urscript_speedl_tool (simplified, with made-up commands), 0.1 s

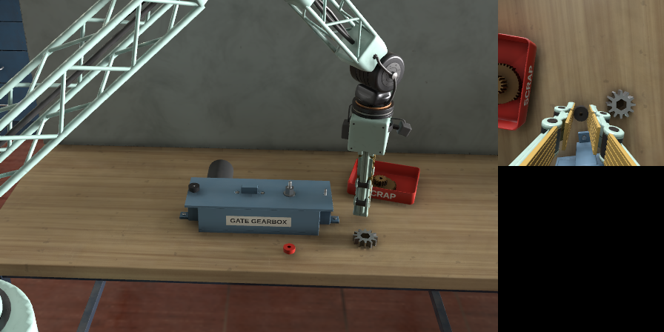R 273 830 1272, 0 100 0, -28 0 -96, 25. Base. Camera 884, 0 50 87, 100 -1 0

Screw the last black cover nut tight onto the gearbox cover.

speedl(in_tool([-0.103, 0.018, -0.187, -0.02, 0.02, -0.50]), a=5)
rq_move(224)
set_base([0.000, 0.000, 0.00])
